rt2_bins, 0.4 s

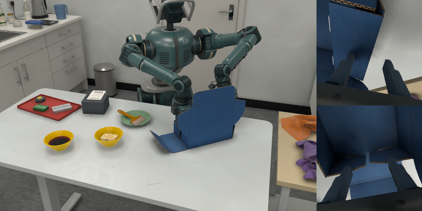R 583 -116 77, 1 0 -100, 99 11 1, 62. L 555 117 87, 32 2 -95, -11 99 -1, 50. Base. Camera 1720 -515 811, -86 22 -46, 26 97 -2

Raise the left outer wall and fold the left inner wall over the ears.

0 128 128 128 128 128 128 110 136 121 103 140 87 126 172 128 128 128
